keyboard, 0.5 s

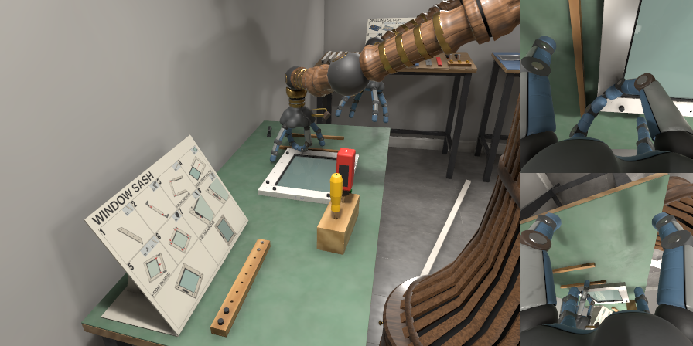R 401 574 1581, -19 94 -29, 21 -25 -95, 195, tips 0 -109 179, 110 0 179, 0 110 179, -110 0 179. L 113 631 1390, 1 100 -3, 51 -3 -86, 5, tips 0 12 161, 117 0 177, -1 -13 161, -118 0 176. Base. Camera 653, -3 46 89, 100 6 0

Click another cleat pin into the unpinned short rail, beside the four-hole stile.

L> z4 thumb 0 9 4 middle 0 -13 7 ring -2 0 -1
